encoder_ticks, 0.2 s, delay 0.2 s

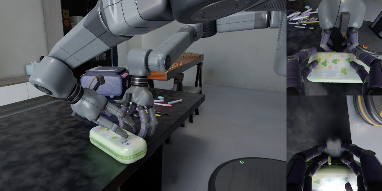R joints 86 -1 -109 87 87 -65 -78, 530 226 24, 1 11 -99, -97 23 2, 40, tips 22 -30 176, 22 29 176, -22 29 176, -22 -30 176. L joints 85 67 -102 87 138 -76 -10, 569 296 84, -21 -71 -68, -96 28 0, 102, tips 22 61 176, 22 -61 176, -22 -61 176, -22 60 176. Torso joints 313. Camera 168 816 356, 48 -84 -26, -87 -49 0
3030,2042,809,3038,3038,1312,1158,40,22,-30,176,22,29,176,-22,29,176,-22,-30,176,3014,2812,883,3037,3622,1185,1931,102,22,61,176,22,-61,176,-22,-61,176,-22,60,176,313

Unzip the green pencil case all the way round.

3043,2026,800,3096,3016,1312,1284,40,22,-30,176,22,29,176,-22,29,176,-22,-29,176,3003,2805,880,3028,3624,1193,1920,102,22,61,176,22,-61,176,-22,-72,176,-22,50,178,305
